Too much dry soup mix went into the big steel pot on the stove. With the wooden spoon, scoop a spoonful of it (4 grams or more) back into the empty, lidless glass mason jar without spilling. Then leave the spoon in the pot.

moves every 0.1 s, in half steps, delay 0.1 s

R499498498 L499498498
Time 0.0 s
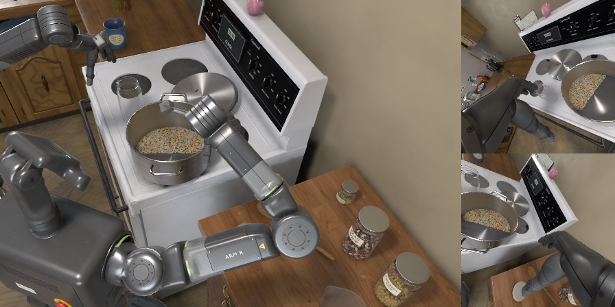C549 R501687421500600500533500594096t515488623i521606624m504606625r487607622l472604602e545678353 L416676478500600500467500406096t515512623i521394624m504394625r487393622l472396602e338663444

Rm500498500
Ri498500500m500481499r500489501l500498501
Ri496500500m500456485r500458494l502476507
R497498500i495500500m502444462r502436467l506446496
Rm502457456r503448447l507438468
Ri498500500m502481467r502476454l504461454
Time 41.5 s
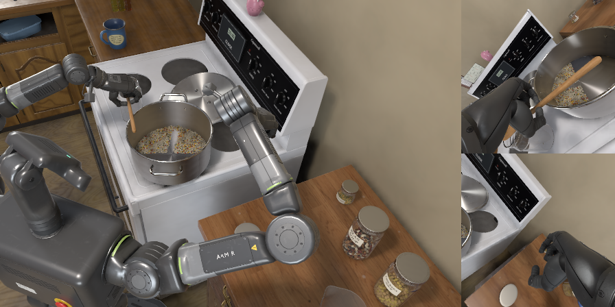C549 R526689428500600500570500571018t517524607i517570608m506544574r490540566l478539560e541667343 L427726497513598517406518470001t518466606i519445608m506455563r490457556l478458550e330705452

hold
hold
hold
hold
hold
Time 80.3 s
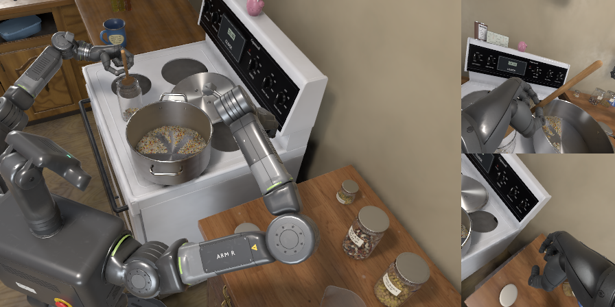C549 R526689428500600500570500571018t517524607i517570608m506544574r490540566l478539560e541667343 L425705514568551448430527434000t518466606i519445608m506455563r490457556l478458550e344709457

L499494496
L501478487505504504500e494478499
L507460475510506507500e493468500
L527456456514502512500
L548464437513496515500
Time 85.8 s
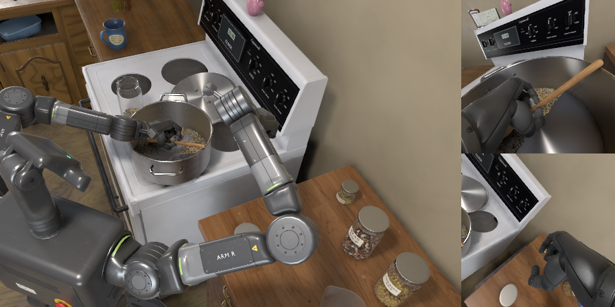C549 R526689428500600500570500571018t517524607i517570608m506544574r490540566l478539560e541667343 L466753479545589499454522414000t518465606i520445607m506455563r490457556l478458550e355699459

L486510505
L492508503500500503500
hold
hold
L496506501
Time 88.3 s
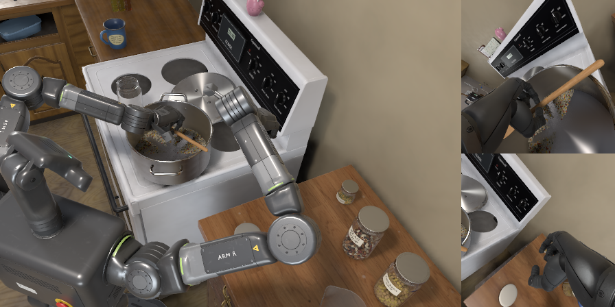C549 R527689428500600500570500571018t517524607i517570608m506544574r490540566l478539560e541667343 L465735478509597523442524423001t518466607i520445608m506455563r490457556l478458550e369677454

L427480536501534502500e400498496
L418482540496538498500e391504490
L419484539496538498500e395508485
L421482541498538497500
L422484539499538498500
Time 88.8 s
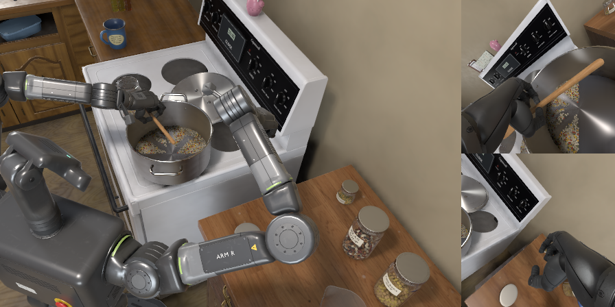C549 R526689428500600500570500571018t517524607i517570608m506544574r490540566l478539560e541667343 L446730487515597520420523445001t518466607i520445608m506455563r490457556l478458550e345677452

L425482540499538498500
L427482539499536498500
L440488529499530498500
L457492519499522498500
L479494508500514500500
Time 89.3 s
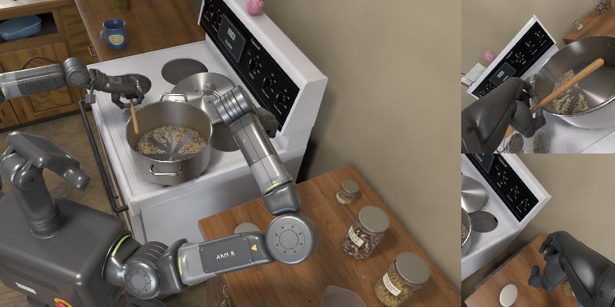C549 R526689428500600500570500571018t517524607i517570608m506544574r490540566l478539560e541667343 L429727497522597513408525471001t518466607i520445608m506455563r490457556l478458550e327686449

hold
hold
hold
hold
Lt501492496
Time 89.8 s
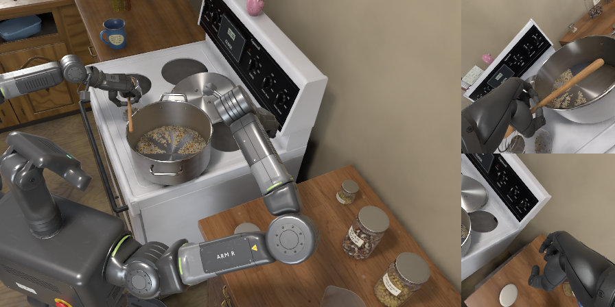C549 R526689428500600500570500571018t517524607i517570608m506544574r490540566l478539560e541667343 L427726498522597512406524474001t518466607i520445608m506455563r490457556l478458550e326688449

hold
hold
hold
hold
hold
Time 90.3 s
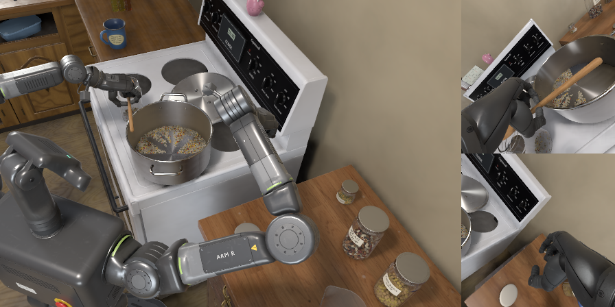C549 R526689428500600500570500571018t517524607i517570608m506544574r490540566l478539560e541667343 L427726498522597512406524474001t518466607i520445608m506455563r490457556l478458550e326688449

L499500498
hold
hold
L498492501493498498500
L496486505484498495500
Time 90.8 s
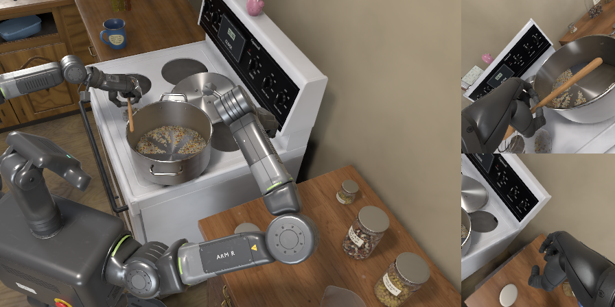C549 R526689428500600500570500571018t517524607i517570608m506544574r490540566l478539560e541667343 L427727498522597512406524474001t518466607i520445608m506455563r490457556l478458550e326688449

L495478511477500492500
L495474514472500488500e517506510
L495472514468500486500
L497472512468500486500
L495474514469498488500
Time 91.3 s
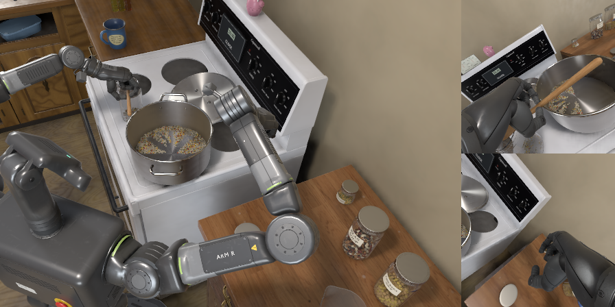C549 R526689428500600500570500571018t517524607i517570608m506544574r490540566l478539560e541667343 L427721500531594488409526467001t518466607i520445608m506455563r490457556l478458550e330690451

L495476516471496487500
L494476522471494484500
L493478525473492483500
L492478526473490480500
L490478524473490480500
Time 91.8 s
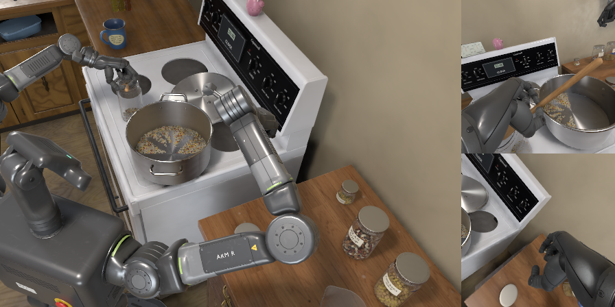C549 R526689428500600500570500571018t517524607i517570608m506544574r490540566l478539560e541667343 L426714505545582465415528456001t518466607i520445608m506455563r490457556l478458550e335694454

L492478523473490483500e519530509
L493478525473490483500e519532506
L493482525473488483500e519528509
L495480524474490482500e518524504
L494482519478492484500e518524504
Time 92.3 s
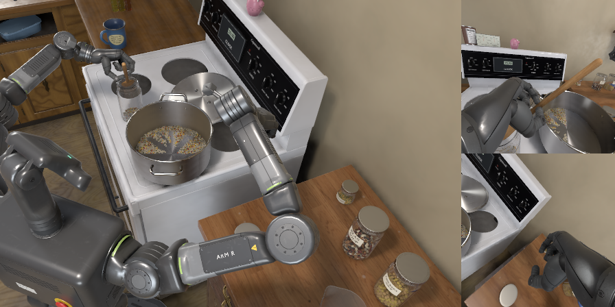C549 R526689428500600500570500571018t517524607i517570608m506544574r490540566l478539560e541667343 L425709512561562452425528440001t518466607i520445608m506455563r490457556l478458550e339701456

L494488512485494489500e514518505
L496494505
L498494501499498498500
hold
L498498497500500500500
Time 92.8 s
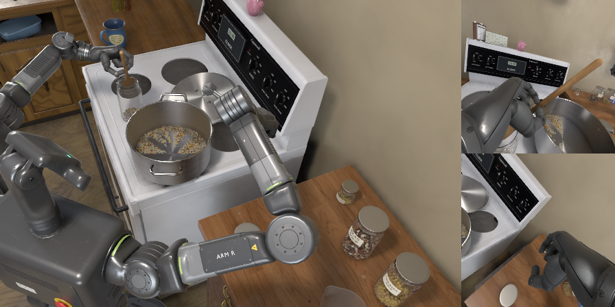C549 R526689428500600500570500571018t517524607i517570608m506544574r490540566l478539560e541667343 L425706515567553449429527435001t518466607i520445608m506455563r490457556l478458550e342705456

L499496496
L502478486505504504500
L507460472510508507500e501482502
L518456450515516511500e504484502
L531466428517524513500e503482500
L542482412517530513500e507482502
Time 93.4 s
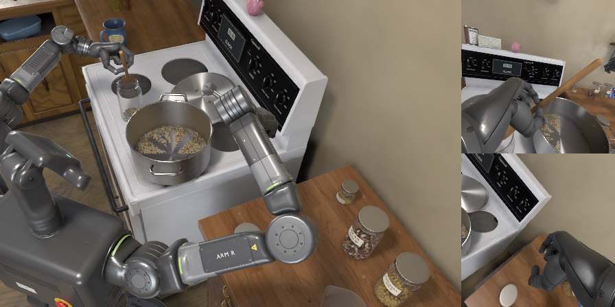C549 R526689428500600500570500571018t517524607i517570608m506544574r490540566l478539560e541667343 L427701509561560448424528442001t518466607i520445608m506455563r490457556l478458550e342702456

L548498406517534513500e511490502
L551506403517534513500e518494504
L552508405515532511500e521492505
L552508405514532509500e526490506
L552514405510532507500e532494506
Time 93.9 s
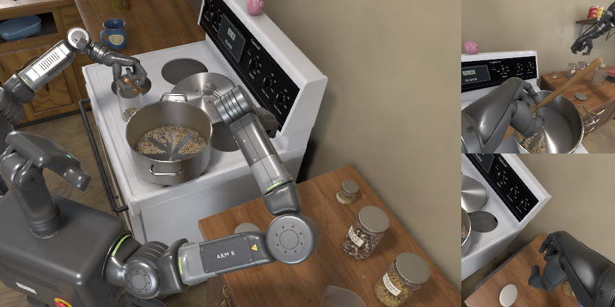C549 R526689428500600500570500571018t517524607i517570608m506544574r490540566l478539560e541667343 L439700485538574444408525470001t518466607i520445608m506455563r490457556l478458550e345699457

L554518404509532506500
L553522407509532506500
L551530411506530505500
L543540424504524505500
L527564448495516504500
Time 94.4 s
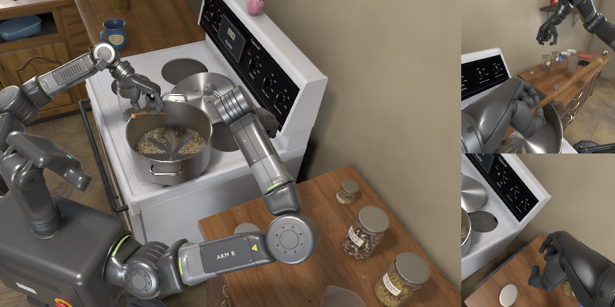C549 R526689428500600500570500571018t517524607i517570608m506544574r490540566l478539560e541667343 L453707460516581443402520501001t518466607i520445608m506455563r490457556l478458550e355700459

L508588474490508503500e504550499
L497604490487502502500e493558498
L494604495485500503500e494560495
L496596495487500502500e498556494
L499576498493500500500
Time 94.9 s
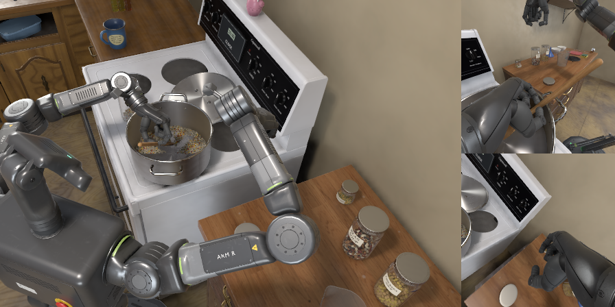C549 R526689428500600500570500571018t517524607i517570608m506544574r490540566l478539560e541667343 L456730452508576435402517507001t518466607i520445608m506455563r490457556l478458550e358713458

L499552498
L497530500
L497510500500498500500
hold
hold
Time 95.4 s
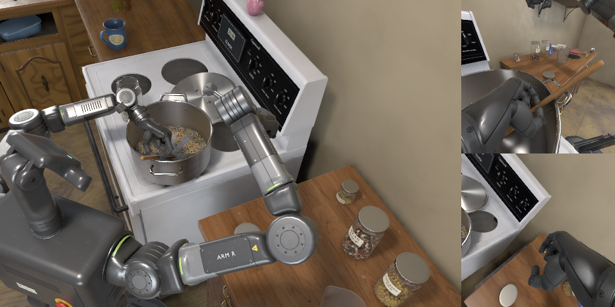C549 R527689428500600500570500571018t517524607i517570608m506544574r490540566l478539560e541667343 L456743452508573432402517506000t519466606i520445607m506455563r490457556l478458550e358720457

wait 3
L497502500
L497504502504500499500
L499508508509500499500
L500512517513500498500
L504518526518500497500
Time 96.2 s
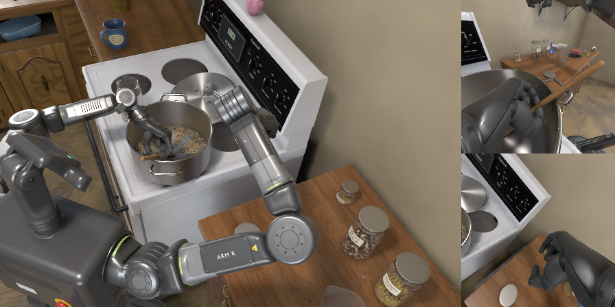C549 R526689428500600500570500571018t517524607i517570608m506544574r490540566l478539560e541667343 L456744453509575434402517506000t519465606i520445607m506455563r490457556l478458550e358720457

L505520531519500496500
L506520532519500496500
L507520537519500496500
L507518540518500497500
L507518540515500497500
